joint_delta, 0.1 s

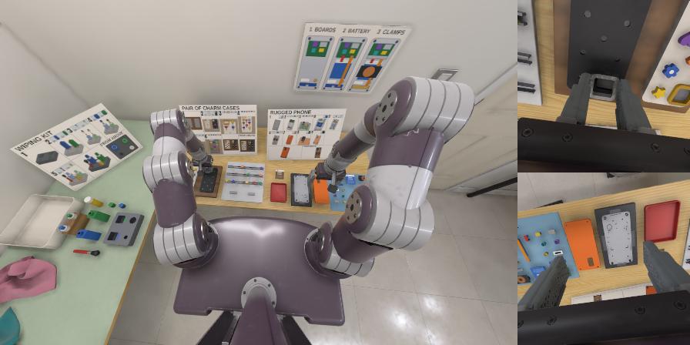R joints 11 12 29 121 0 17 -11, 336 -241 1050, 0 0 -100, 0 100 0, 94. L joints 18 66 14 82 1 14 -19, 481 324 858, 7 2 -100, 0 100 2, 34. Torso joints 848. Base. Camera 9 5 1706, 48 3 -88, 6 -100 0

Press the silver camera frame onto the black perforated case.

R500501500499499500501500 L505537475451488571500468
